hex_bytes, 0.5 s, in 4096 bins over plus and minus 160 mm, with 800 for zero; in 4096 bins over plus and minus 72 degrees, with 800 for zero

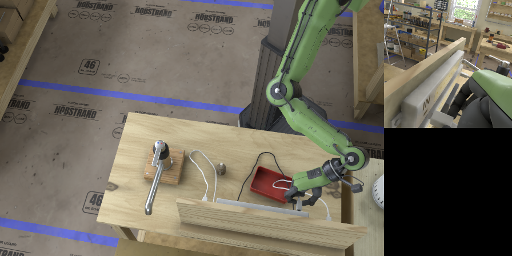R 274 1184 381, -18 90 -39, -98 -15 10, 5, tips 19 33 106, 18 60 108, 7 45 63, -10 43 55. Base. Camera 1393, -3 88 48, 100 4 0

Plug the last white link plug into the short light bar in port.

849811815800800800FEE800800800800800800800800800800800800800800800
